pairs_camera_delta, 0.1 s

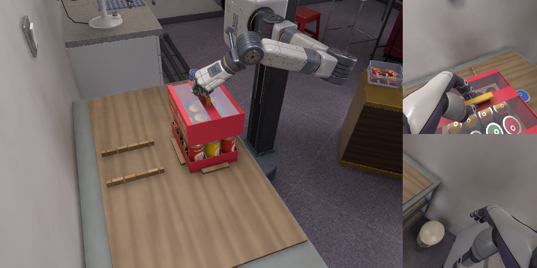R -286 -624 1496, 0 75 66, -94 23 -26, 96, tips 15 -12 123, 21 106 124, 4 106 125, -13 107 122, -28 104 102. L 6 -144 1022, -13 43 89, 94 -23 25, 9, tips 15 -34 124, 23 -58 125, 6 -58 125, -10 -42 56, -22 -41 51. Camera 1649, 0 -75 -66

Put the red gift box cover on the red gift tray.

R: position x=+0 y=+0 z=+0 | L: position x=+0 y=+5 z=+3 rotation rx=+0.5 ry=-0.4 rz=+0.0 grip=-9 thumb thumb_x=+2 thumb_y=-16 thumb_z=-5 index index_x=-1 index_y=+9 index_z=-3 middle middle_x=+0 middle_y=+7 middle_z=-3 ring ring_x=+0 ring_y=+0 ring_z=+0 little little_x=+1 little_y=+0 little_z=+1
